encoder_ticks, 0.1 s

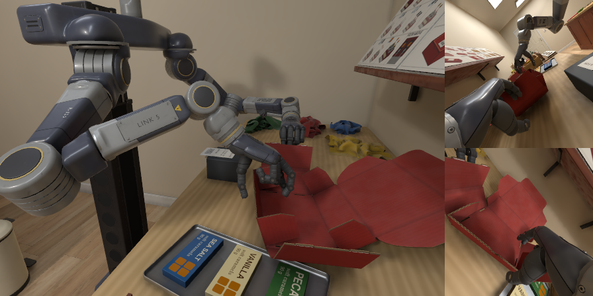R joints 71 60 -86 119 40 -72 25, 475 -230 104, 13 -10 -99, 96 27 10, 75, tips 15 5 124, 23 97 127, 6 93 125, -9 40 66, -21 39 59. L joints 45 55 -75 74 119 -65 -77, 509 53 90, 4 -55 -84, -6 83 -55, 53, tips 15 -13 124, 23 -80 125, 7 -81 125, -10 -40 66, -22 -39 60. Torso joints 531. Base. Camera 525 -714 378, -27 90 -34, 96 28 -1
2855,2736,1075,3403,2504,1231,2335,75,15,5,124,23,97,127,6,93,125,-9,40,66,-21,39,59,2559,2672,1200,2893,3398,1306,1171,53,15,-13,124,23,-80,125,7,-81,125,-10,-40,66,-22,-39,60,531,0,0,2048

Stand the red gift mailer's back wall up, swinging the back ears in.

2870,2679,994,3385,2377,1253,2397,72,15,10,124,24,103,125,6,88,125,-9,40,66,-21,39,59,2559,2672,1200,2893,3397,1306,1171,53,15,-13,124,23,-80,126,6,-80,125,-10,-40,66,-21,-39,60,531,0,0,2048
